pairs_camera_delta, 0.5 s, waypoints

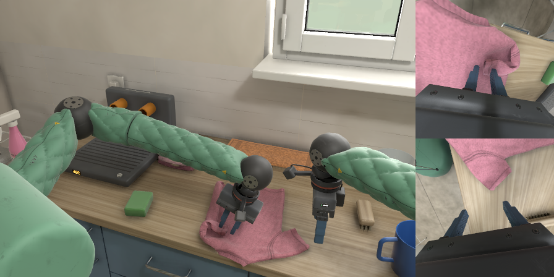R 272 214 939, 2 88 47, 25 -46 85, 79. L 57 245 1071, -29 77 57, -86 -47 19, 26. Camera 744, -2 -88 -47

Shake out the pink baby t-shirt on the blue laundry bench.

R: position x=+0 y=+0 z=+0 | L: position x=-1 y=+0 z=+0 rotation rx=+0.0 ry=-0.1 rz=+0.1 grip=-3
